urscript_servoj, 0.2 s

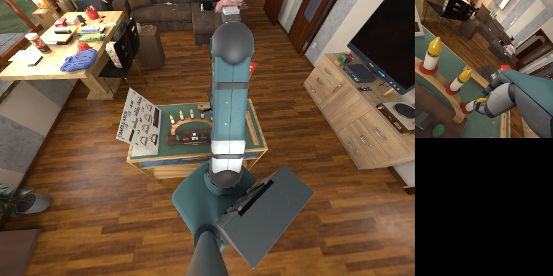R joints 38 29 134 -19 -1, 424 -268 1003, -1 -1 -100, 79 -61 0, 6, tips 17 32 125, 16 60 126, 7 45 70. Torso joints 775. Base. Camera -9 131 1709, 38 -31 -87, -63 -77 0
servoj([0.6670, 0.5002, 2.3335, -0.3376, -0.0155])
rq_move(240)
set_thumb([0.017, 0.032, 0.125])
set_index([0.016, 0.060, 0.126])
set_middle([0.007, 0.045, 0.070])
set_torso([0.775])
set_base([0.000, 0.000, 0.0000])

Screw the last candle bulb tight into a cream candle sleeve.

rq_move(226)
set_thumb([0.014, 0.028, 0.124])
set_index([0.016, 0.064, 0.125])
set_middle([0.007, 0.045, 0.069])
set_base([0.000, 0.000, -0.0004])
